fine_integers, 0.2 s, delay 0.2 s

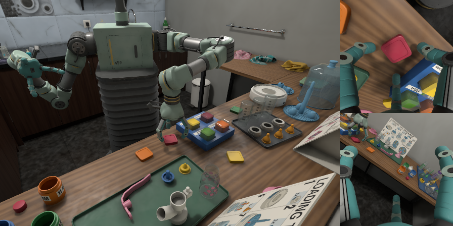R 261 -349 245, 80 60 -7, 60 -80 6, 142, tips 0 -82 147, 71 41 147, -71 41 147. L 492 144 43, 0 0 -100, -100 -1 0, 84, tips 0 50 146, 43 -25 146, -43 -25 146. Base. Camera 1102 -11 528, -83 20 -52, 23 97 1
26082,-34916,24468,-19263,-7032,-18319,14210,0,-8181,14668,7069,4080,14675,-7069,4080,14674,49209,14381,4298,-22298,22125,80,8355,0,4989,14616,4329,-2518,14618,-4277,-2464,14615,0,0,0

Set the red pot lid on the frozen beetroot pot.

26086,-34911,24469,-19260,-7043,-18330,14210,0,-8180,14669,7068,4079,14675,-7068,4079,14675,49127,14070,2088,-22491,21929,-37,8404,0,5010,14616,4360,-2537,14619,-4306,-2490,14617,-20,-5,-6
